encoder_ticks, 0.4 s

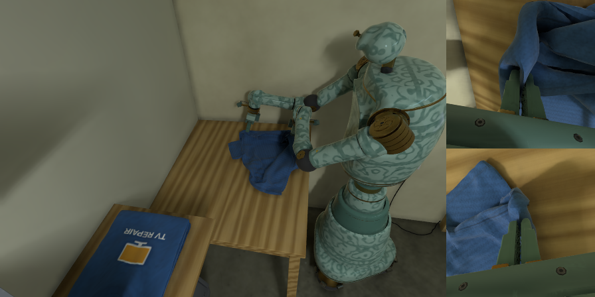R joints 48 5 -9 61 49 -106 38, 630 -218 78, 27 12 -96, 3 -99 -12, 4. L joints 56 -5 -81 89 66 -88 -72, 369 -186 96, 18 -42 -89, 13 90 -41, 5. Torso joints 367. Base. Camera 322 1033 1042, 27 -71 -64, -96 -26 -12
2599,2104,1950,2745,2601,847,2484,4,2684,1995,1126,3063,2799,1052,1227,5,367,0,0,2048

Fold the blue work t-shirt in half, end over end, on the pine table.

2581,2126,1947,2709,2593,926,2427,0,2670,1957,1097,2950,2796,1153,1037,3,368,0,0,2048
